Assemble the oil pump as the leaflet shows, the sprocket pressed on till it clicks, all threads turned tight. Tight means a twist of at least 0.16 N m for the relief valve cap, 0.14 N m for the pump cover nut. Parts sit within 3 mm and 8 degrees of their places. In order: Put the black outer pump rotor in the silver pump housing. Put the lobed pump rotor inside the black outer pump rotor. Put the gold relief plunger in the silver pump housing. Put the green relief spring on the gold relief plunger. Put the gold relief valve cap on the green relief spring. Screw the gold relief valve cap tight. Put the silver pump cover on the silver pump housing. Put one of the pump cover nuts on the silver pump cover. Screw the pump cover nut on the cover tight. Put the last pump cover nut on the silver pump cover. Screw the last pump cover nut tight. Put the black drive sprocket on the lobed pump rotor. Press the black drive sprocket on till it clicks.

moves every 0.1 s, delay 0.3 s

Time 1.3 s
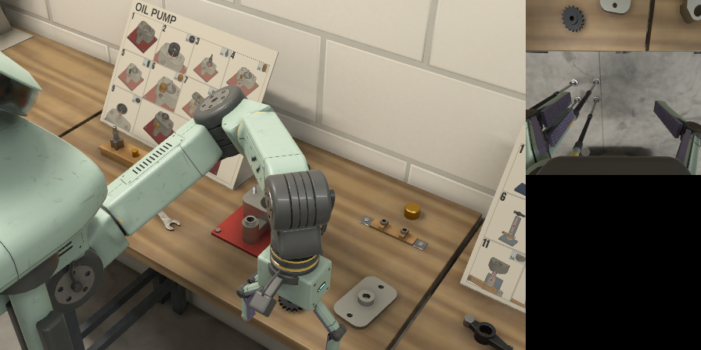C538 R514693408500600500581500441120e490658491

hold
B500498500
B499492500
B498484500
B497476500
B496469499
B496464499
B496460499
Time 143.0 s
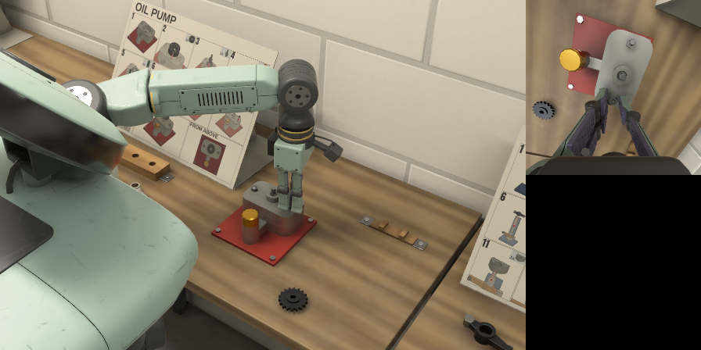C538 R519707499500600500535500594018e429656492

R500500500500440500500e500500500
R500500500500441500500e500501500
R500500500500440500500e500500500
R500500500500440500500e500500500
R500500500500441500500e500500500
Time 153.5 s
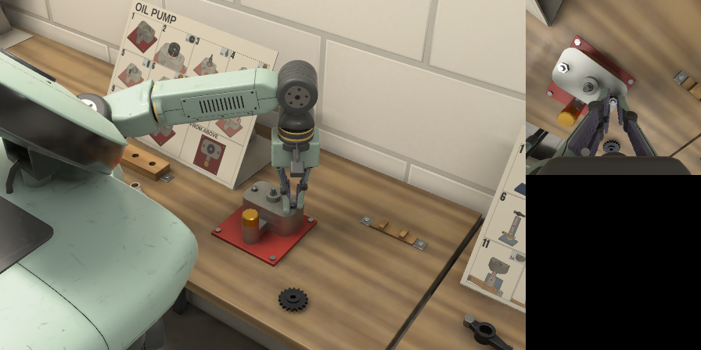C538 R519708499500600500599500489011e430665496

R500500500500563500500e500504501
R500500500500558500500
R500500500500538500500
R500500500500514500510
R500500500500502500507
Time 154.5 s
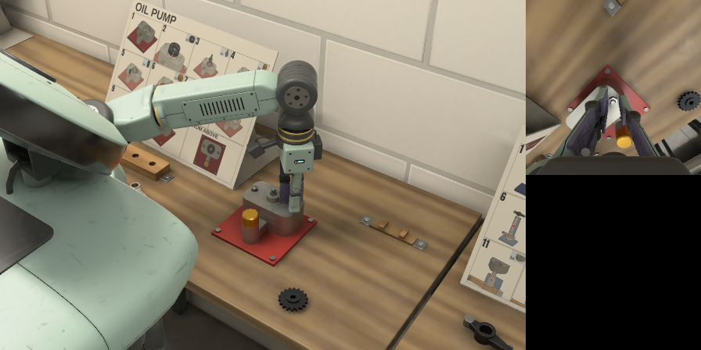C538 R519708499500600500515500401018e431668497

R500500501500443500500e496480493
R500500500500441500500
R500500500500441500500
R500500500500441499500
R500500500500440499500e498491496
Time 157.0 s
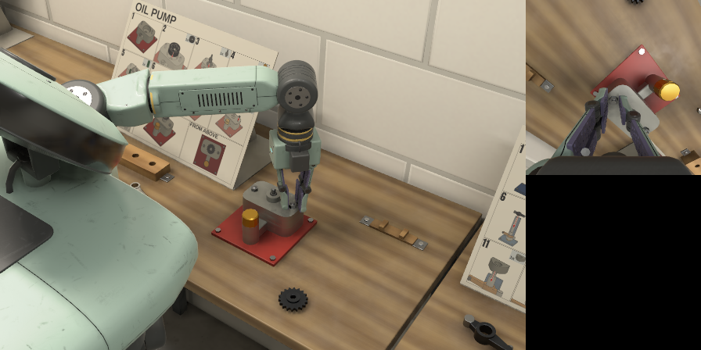C538 R519708500500600500404500471018e429656492

hold
hold
hold
hold
hold
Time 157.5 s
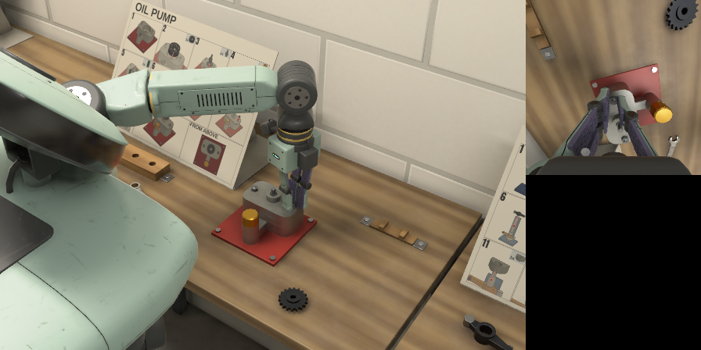C538 R519708500500600500422500438013e429656492

hold
hold
hold
R500500500500524500500
R500500500500548500500
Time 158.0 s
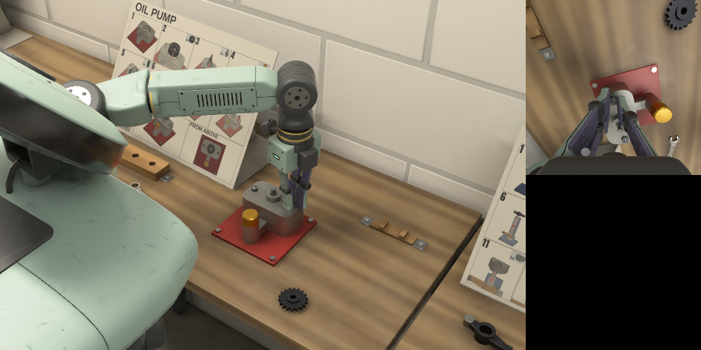C538 R518708499500600500421500438011e429656492

R500500500500560500500e502523509
R500500500500561500500
R500500500500561500500e502511504
R500500500500561500500e502505502
R500500500500562500500e500500500
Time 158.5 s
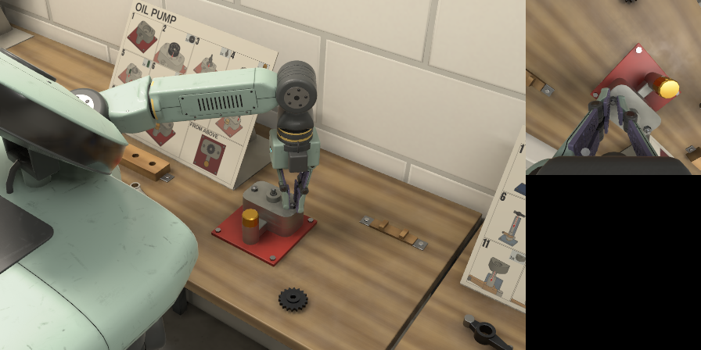C538 R518708499500600500400500498011e429661494

R500500500500562500500e500499500
R500500500500562500500
R500500500500561500500e500500500
R500500500500561500500
R500500500500562500500e499495498
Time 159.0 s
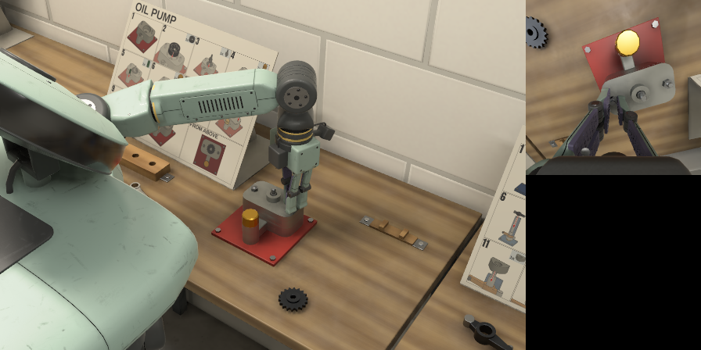C538 R519708500500600500443500582011e430665495

R500500500500562500500e501500500
R500500500500562500500e500497499
R500500500500561500500e500500500
R500500500500561500500e500500500
R500500500500563500500e500500500
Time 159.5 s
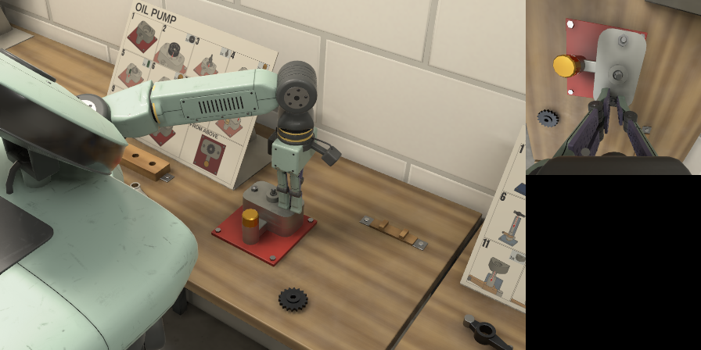C538 R519708500500600500556500583011e430665496

R500500500500562500500
R500500500500561500500e500497499
R500500500500560500500
R500500500500561500500e499497499
R500500500500562500500e499500500
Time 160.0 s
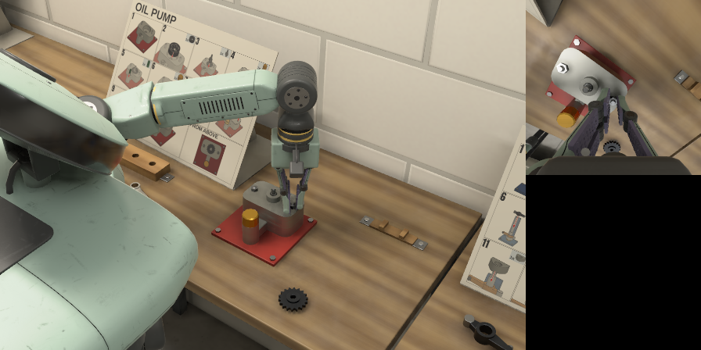C538 R519708499500600500599500488011e430666496

R500500500500563500500
R500500500500558500500
R500500500500538500500
R500500500500514500510
R500500500500503500507
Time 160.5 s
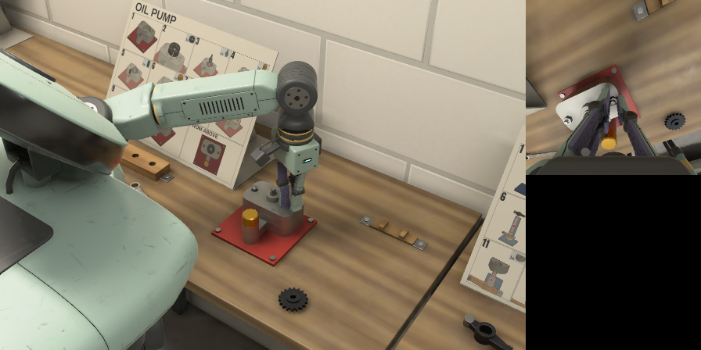C538 R519708499500600500536500407011e431667496

hold
R500500500
R500500500500496500500
R500500500500477500500
R500500501500457500500
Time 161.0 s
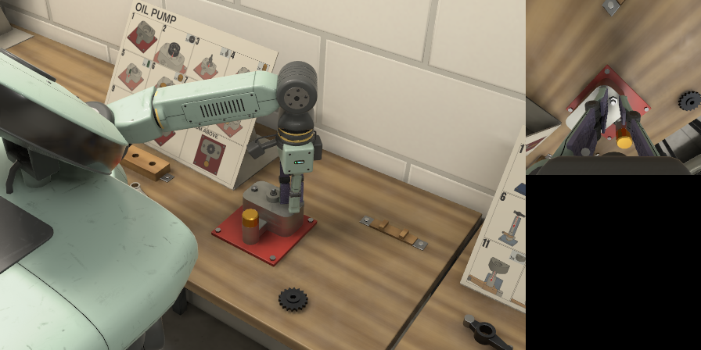C538 R519708499500600500514500401018e431670497

R500499501500445500500e495480493
R500500500500443500500
R500500500500443500500
R499500500500443500500
R500499500500443500500
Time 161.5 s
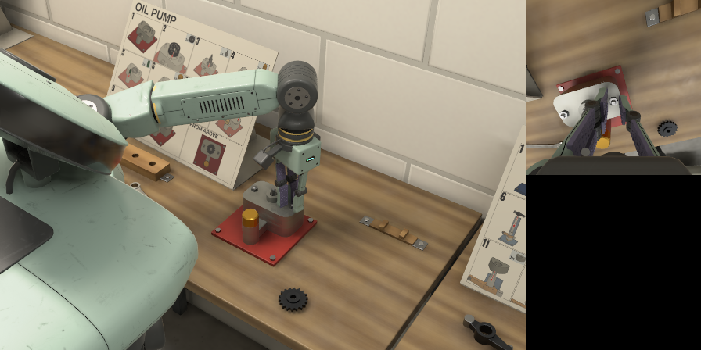C538 R519708500500600500567500426018e430665496

R500500500500442500500e498491496
R500500500500443500500e499495498
R500500500500443500500e499503501
R500500500501444500500e499499499
R500500500501442500500e499501500
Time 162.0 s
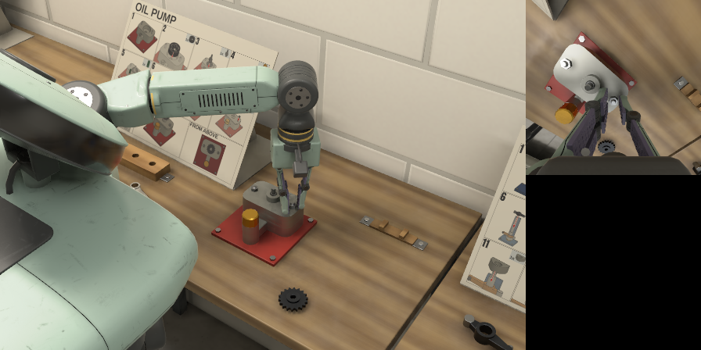C538 R519708500500600500598500519018e429657492

R500500500500443500500e499498499
R500500500500443499500e499502501
R500500500500444500500e499500500
R500500500500443500500e500502501
R500500500500443500500e500501500
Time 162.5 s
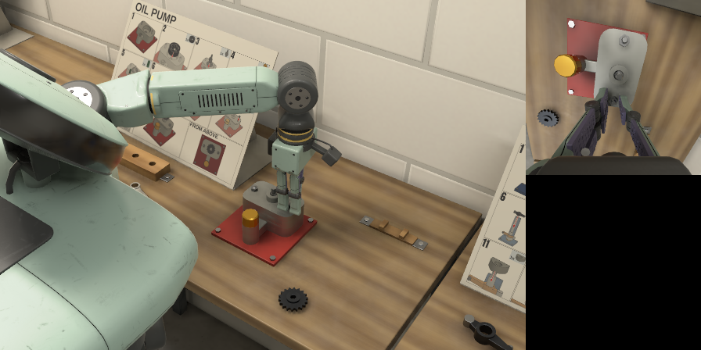C538 R519708499500600500537500593018e429656492

R500500500500443500500e499497498
R500500500500443500500e500499500
R500500500500446500500e500497499
R500500500500457500500e500505502
R499500500500471500482e500508503
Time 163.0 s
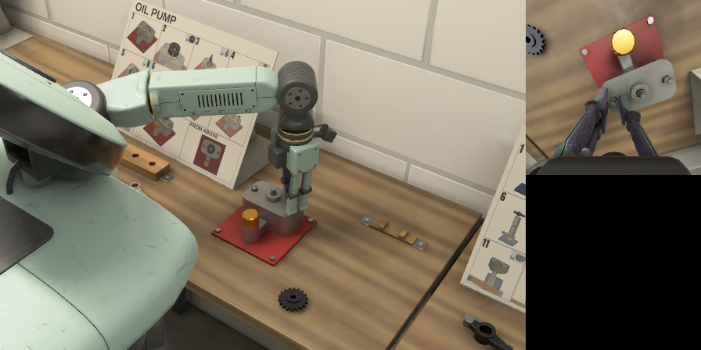C538 R519708500500600500441500581018e429656492

R500500500500485500500
hold
hold
hold
hold
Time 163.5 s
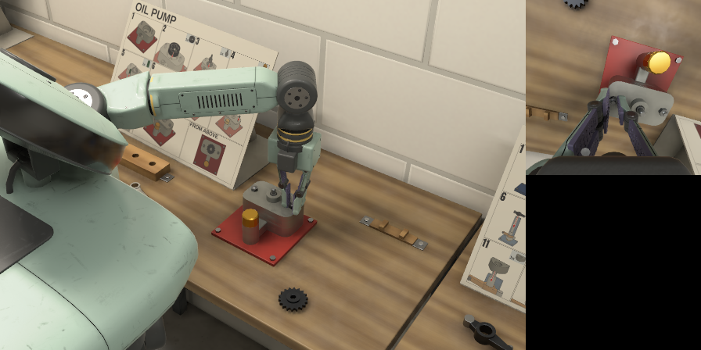C538 R519708500500600500407500537012e429658493

hold
hold
hold
hold
R500500500500525500500
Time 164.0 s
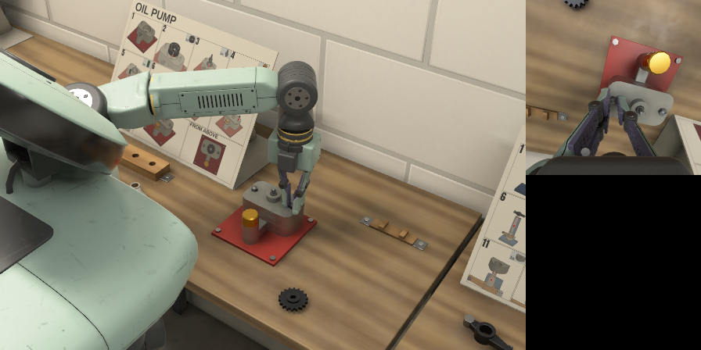C538 R518708500500600500407500537011e429658493

R500500500500549500500
R500500500500561500500
R500500500500563500500
R500500500499562500500e501506502
R500500500499562500500
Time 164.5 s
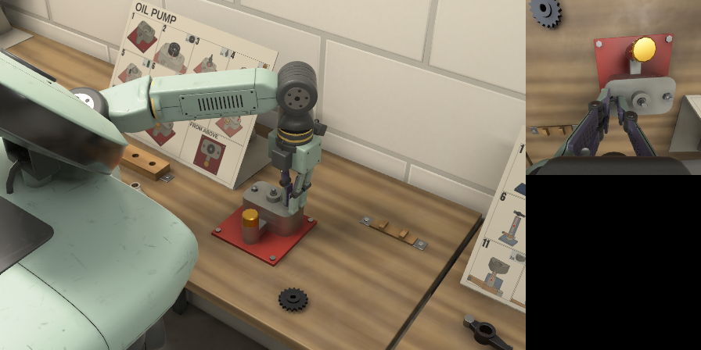C538 R519708500500600500424500565011e429661494

R500500500500562500500e500497499
R500500500500562500500
R500500500500562500500e500496499
R500500500500563500500e500500500
R500500500500563500500e500497499
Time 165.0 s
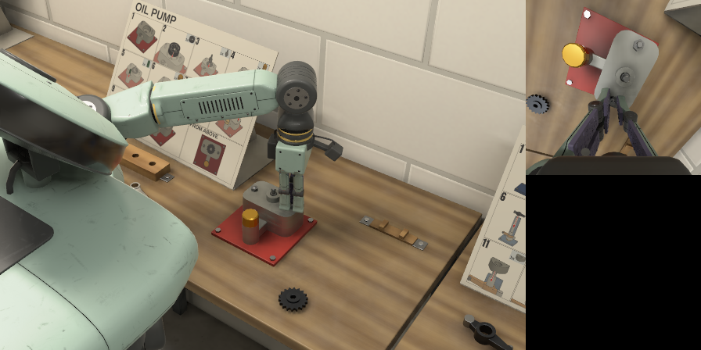C538 R519708500500600500524500597011e430666496

R500500500500563500500e501500500
R500500500500563500500e501503501
R500500500500562500500e500499500
R500500500500562500500e500500500
R500500500501561500500e499495498
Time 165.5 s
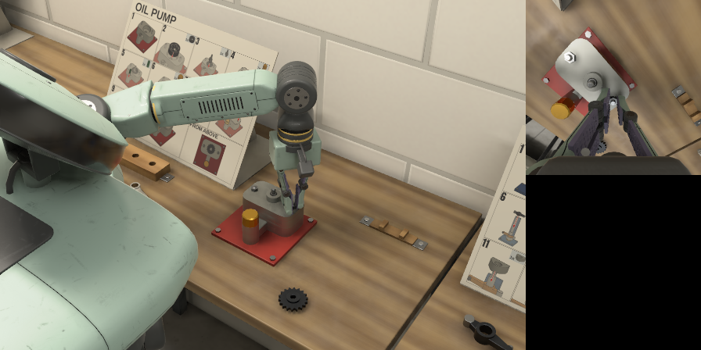C538 R519708499500600500599500511011e430665496

R500500500500553500500
R500500500500545500500
R500500500500536500500e501508503
R500500500500530500500
R500500500500524500500
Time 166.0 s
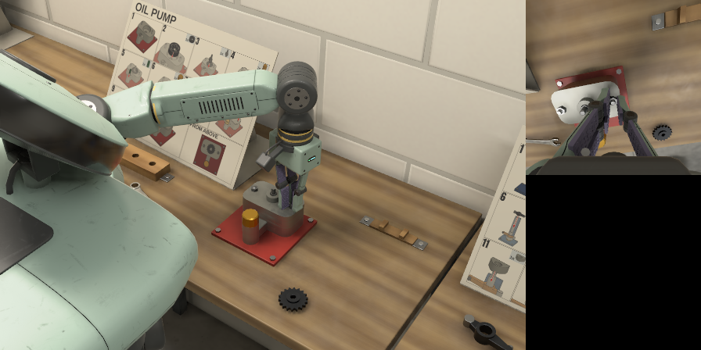C538 R519708499500600500561500421011e430665496

R500500501500520500500
R500500501501512500500
hold
hold
R500500501500501500510
